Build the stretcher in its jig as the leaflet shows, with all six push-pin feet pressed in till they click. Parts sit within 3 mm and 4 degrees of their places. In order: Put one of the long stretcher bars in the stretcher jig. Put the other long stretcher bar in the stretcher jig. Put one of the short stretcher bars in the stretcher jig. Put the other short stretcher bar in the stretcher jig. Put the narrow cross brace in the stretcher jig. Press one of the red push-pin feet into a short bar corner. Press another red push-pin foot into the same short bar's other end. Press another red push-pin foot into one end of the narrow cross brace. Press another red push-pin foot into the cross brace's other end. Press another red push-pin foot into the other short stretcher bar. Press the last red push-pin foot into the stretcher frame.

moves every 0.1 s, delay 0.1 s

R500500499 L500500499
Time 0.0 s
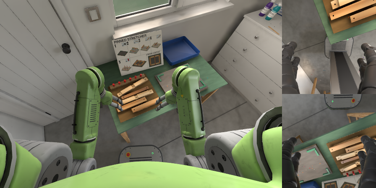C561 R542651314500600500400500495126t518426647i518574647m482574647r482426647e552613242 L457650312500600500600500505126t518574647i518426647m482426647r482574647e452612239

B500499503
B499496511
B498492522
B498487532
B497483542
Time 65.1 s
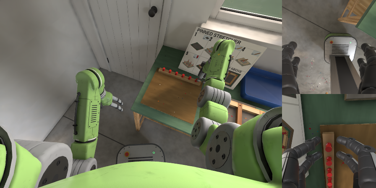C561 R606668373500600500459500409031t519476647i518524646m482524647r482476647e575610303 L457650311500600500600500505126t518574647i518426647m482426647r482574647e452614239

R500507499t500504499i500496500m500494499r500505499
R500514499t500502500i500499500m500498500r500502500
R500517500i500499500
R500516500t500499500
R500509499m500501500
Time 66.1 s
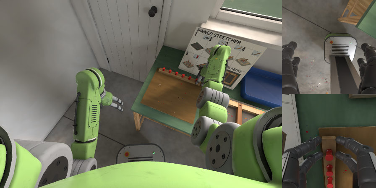C561 R606676373500600500459500409027t519478646i518521647m482520647r482480647e575613303 L457650311500600500600500505126t518574647i518426647m482426647r482574647e452614239

Rm500489499r500511499
Rm500489498r500511498
Rm500489497r500512497
Rm500488496r500512496
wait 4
R499487499
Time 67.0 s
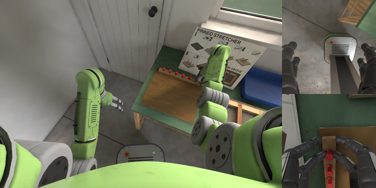C561 R606676373500600500459500409027t519478646i518521647m482512647r482488647e575613303 L457650311500600500600500505126t518574647i518426647m482426647r482574647e452614239

R501474498
R507468493500504500500
R515469487500509500500
R524478480500513500500
R531488474500517500500
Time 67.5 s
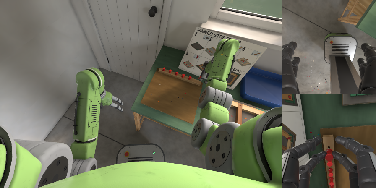C561 R611663370500600501451501413027t519478646i518521647m482512647r482488647e578609300 L457650311500600500600500505126t518574647i518426647m482426647r482574647e452614239

R533496472499519500500
R534498472499519500500
R533499472500519500500
R534499472500519500500
R533499472500518500500
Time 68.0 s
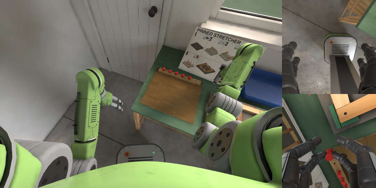C561 R630661355500600501424500435027t519478646i518521647m482512647r482488647e585611293 L457650311500600500600500505126t518574647i518426647m482426647r482574647e451614239

R533499472499518500500
R534499471499519500500
R533499472500519499500
R533499472500519499500
R533498472500518500500
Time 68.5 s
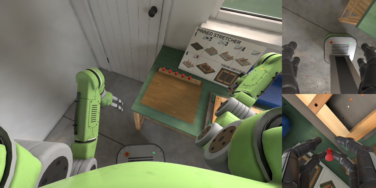C561 R649661340500600501406500467027t519478646i518521647m482512647r482488647e594611287 L457650311500600500600500505126t518574647i518426647m482426647r482574647e451614239

R533499472500518500500
R533499472500519499500
R533499472500519499500
R533499472500519499500
R533498472500519500500
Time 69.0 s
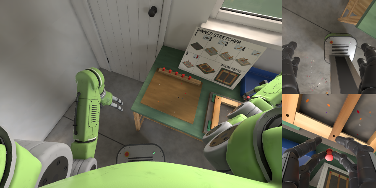C561 R668661325500600501400500502027t519478646i518521647m482512647r482488647e604608282 L457650311500600500600500505126t518574647i518426647m482426647r482574647e451614239

R533498472500518500500
R532500472499518499500
R530503474500517499500
R523508480500513499500
R515512486500509499500
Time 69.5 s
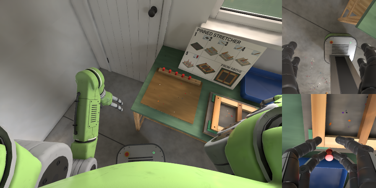C561 R686664310499600500407499537027t519478646i518521647m482512647r482488647e616601278 L456650311500600500600500505126t518574647i518426647m482426647r482574647e451614239

R507509493
R501502498500501499500
hold
hold
hold
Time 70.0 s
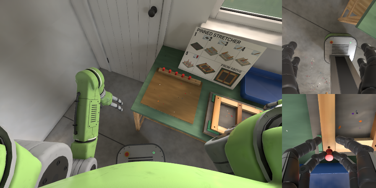C561 R688666308500600500409500541027t519478646i518521647m482512647r482488647e617600278 L456650311500600500600500505126t518574647i518426647m482426647r482574647e451614239

hold
R500501499
R500503499
R500504499
R499504499
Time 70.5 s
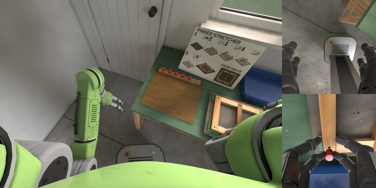C561 R689668308500600500409500541027t519478646i518521647m482512647r482488647e618600278 L456650311500600500600500505126t518574647i518426647m482426647r482574647e451614239

R499503500
R499503500
R499502499
hold
hold
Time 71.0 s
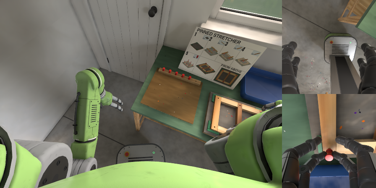C561 R689669309500600500409500541027t519478646i518521647m482512647r482488647e618600278 L456650311500600500600500505126t518574647i518426647m482426647r482574647e451614239

R499504499
R499507499
R498509499
R498510498
R498511498500500500500
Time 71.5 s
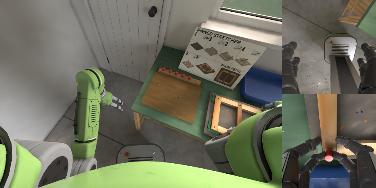C561 R689672309500600500409500540027t519478646i518521647m482512647r482488647e619600278 L457650312500600500600500505126t518574647i518426647m482426647r482574647e452614239

R498511498
R498511498
R498511498
hold
Rr500510497
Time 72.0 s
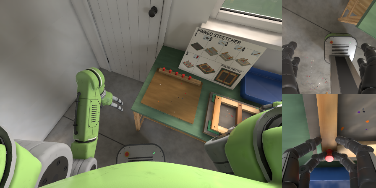C561 R690673309501600501409501540027t519478646i518521647m482513646r482489646e619600278 L457651312500600500600500505126t518574647i518426647m482426647r482574647e452614240

R498506498
R498502498
R498500498
R498498498
hold
hold
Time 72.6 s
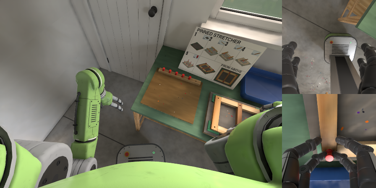C561 R689673309500600501409500540027t519478646i518521647m482513647r482488647e618601278 L457650311500600500600500505126t518574647i518426647m482426647r482574647e451614239

hold
Rm500494498r500506498
R499498499m500501500r500501500
Rt500499500i500501500r500499500
Rt500498500i500502500m500502500r500499500
Rt500497500i500503500m500502500r500498500
R499496499t500499500i500501500
R499486499t500501500i500499500
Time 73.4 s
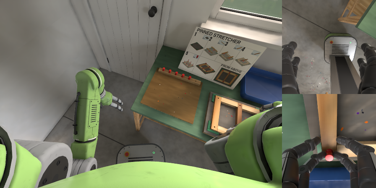C561 R689672308500600500409500541031t519476647i518523647m482516647r482486648e618601278 L456650311500600500600500505126t518574647i518426647m482426647r482574647e451614239

R497477501500499500500t500503500m500504499r500496499
R485478509500494500500m500506499r500493499
R472484518500488500500r500493499
R465491524500484500500
R462496527500482501500m500501500r500498500
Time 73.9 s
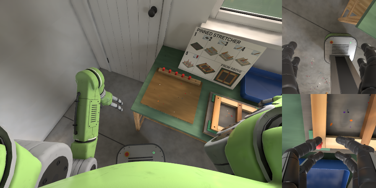C561 R679663316501600501403501526027t519479646i518522647m482522647r482478647e610606280 L456650311500600500600500505126t518574647i518426647m482426647r482574647e451614239

R461499528500481501500
R461499528500481501500r500501500
R460500528500482501500
R460500528500482501500
R461499528500481500500
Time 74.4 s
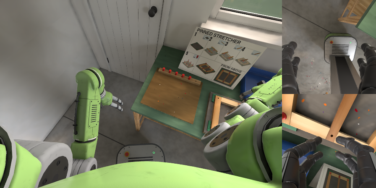C561 R658663331500600501400500491027t519479646i518522647m482522647r482479647e597612284 L457650311500600500600500505126t518574647i518426647m482426647r482574647e451614239

R461499528500481500500
R461499528500482501500
R461499528500482501500
R462499527500482500500
R462499527500482500500
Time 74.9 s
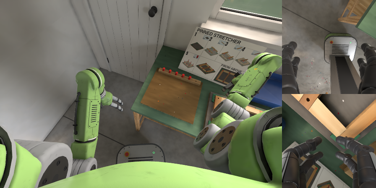C561 R637663347501600500410501456027t519479646i518522647m482522647r482479647e586614290 L457650311500600500600500505126t518574647i518426647m482426647r482574647e451614239

R461499527500482501500
R461498528500482501500
R461499528500482500500
R461499528501482500500
R461499527501482500500
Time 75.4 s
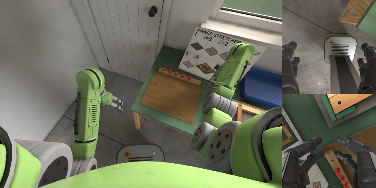C561 R615663363500600500430500428027t519479646i518522647m482522647r482479647e578613297 L457650311500600500600500505126t518574647i518426647m482426647r482574647e452614239

R462499527500482500500
R463501526500482501500
R465504524501483501500
R473510518501487500500
R483512512501492500500
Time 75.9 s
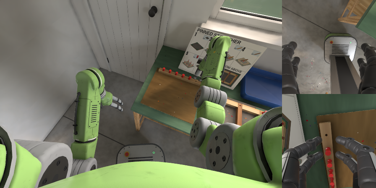C561 R596666377500600499458499409027t519479646i518522647m482522647r482479647e571611304 L457650311500600500600500505126t518574647i518426647m482426647r482574647e452614239

R492508505
R497502501501499500500
R499500499
hold
R500500499
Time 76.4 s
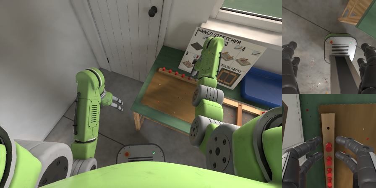C561 R595668378500600500460500409027t519479646i518522647m482522647r482479647e570611305 L457650311500600500600500505126t518574647i518426647m482426647r482574647e452614239

R500507499
R500515499
R500517499
R500515500
R500509499
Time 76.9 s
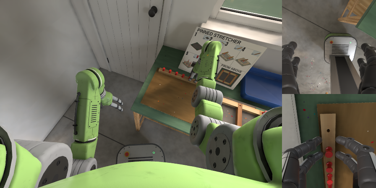C561 R595675378500600500459500409027t519479646i518522647m482522647r482479647e570613305 L457650311500600500600500505126t518574647i518426647m482426647r482574647e452614239

R500502499
hold
hold
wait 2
Rm500490499r500510499
hold
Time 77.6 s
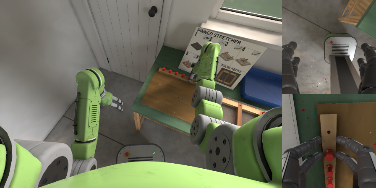C561 R595676379500600500459500409027t519479646i518522647m482520646r482481647e570614305 L457650311500600500600500505126t518574647i518426647m482426647r482574647e452614239

Rm500490499r500510499
Rm500490498r500510498
Rm500490498r500511498
Rm500489498r500512497
Rm500489497
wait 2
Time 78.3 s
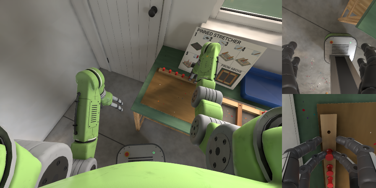C561 R595676379500600500459500409027t519479646i518522647m482513647r482488647e570614305 L457650311500600500600500505126t518574647i518426647m482426647r482574647e452614239

R499488499
R500476497
R505468491
R512469481
R520478469
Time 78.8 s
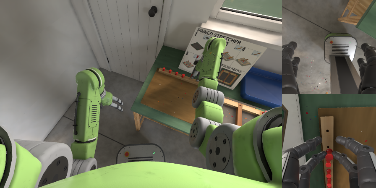C561 R598664374500600501460501409027t519479646i518522647m482513647r482488648e571612302 L457650311500600500600500505126t518574647i518426647m482426647r482574647e452614239

R527488460
R530495456
R531498454
R531500454
R531500454
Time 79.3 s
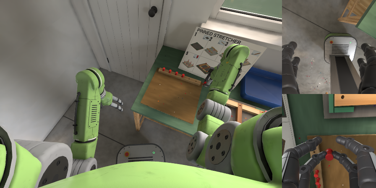C561 R613661352500600501459501409027t519479646i518522647m482513647r482488648e574616287 L457650311500600500600500505126t518574647i518426647m482426647r482574647e452614239

R530500454
R530500454
R531499454
R531499454
R530500454
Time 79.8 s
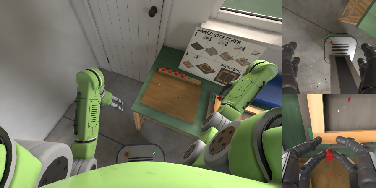C561 R631661327500600501459501409027t519479646i518522647m482513647r482488648e577617274 L457650311500600500600500505126t518574647i518426647m482426647r482574647e452614239

R530500454
R530499455
R530499455
R530499454
R530499454
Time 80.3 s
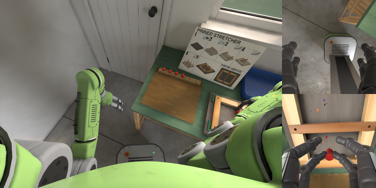C561 R648661302499600501460501409027t519479646i518522647m482513647r482488648e582616266 L457650312500600500600500505126t518574647i518426647m482426647r482574647e452614239

R529499455
R529499455
R530499455
R530499455
R528502457
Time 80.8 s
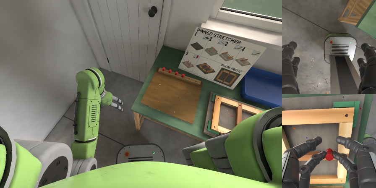C561 R665661278499600501459500409027t519479646i518522647m482513647r482488648e592613259 L457650312500600500600500505126t518574647i518426647m482426647r482574647e451614239

R525504460
R519509469
R513512480
R506508491
hold
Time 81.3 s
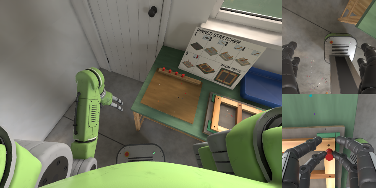C561 R674666263499600501460500409027t519479646i518522647m482513647r482488648e598612254 L456650312500600500600500505126t518574647i518426647m482426647r482574647e451614240

hold
R498499500
hold
R500501500
R500503502
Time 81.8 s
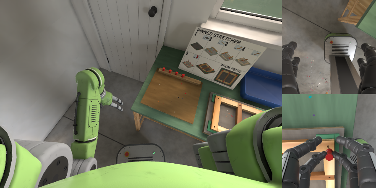C561 R674667264500600500459500409027t519479646i518522647m482513647r482488648e598613254 L457650312500600500600500505126t518574647i518426647m482426647r482574647e451614240

R500504502500500499500
R499504501
R499504500
R499504499
R499503499
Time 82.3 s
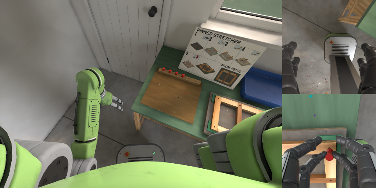C561 R675669264501600500459500409027t519479646i518522647m482513647r482489647e598614255 L457650312500600500600500505126t518574647i518426647m482426647r482574647e451614240

R499502499
hold
hold
R499505500
R499509500
